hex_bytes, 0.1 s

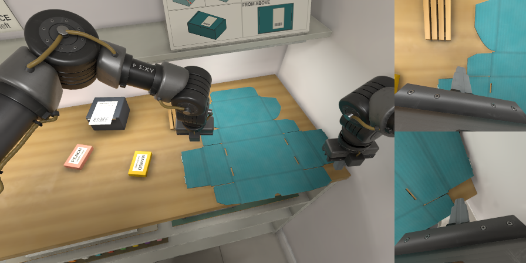R 422 567 307, 21 98 -1, 98 -21 -2, 0. L -16 566 426, 1 95 31, 100 0 -2, 0. Base. Camera 1471, -1 79 62, 100 2 0

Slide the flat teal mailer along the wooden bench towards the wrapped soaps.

8167E2849800800800FFF7E2816848800800800FFF800800800
